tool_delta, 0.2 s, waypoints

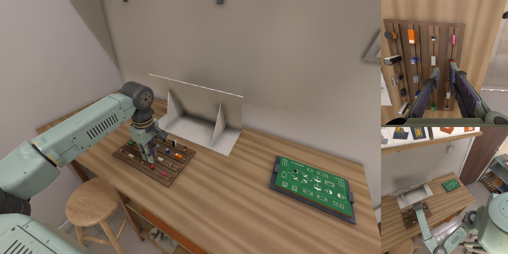R -149 469 425, 0 100 1, -48 1 -88, 21. Base. Camera 539, 0 62 78, 100 0 0

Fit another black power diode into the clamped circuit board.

R470514510500500505500 B500500500
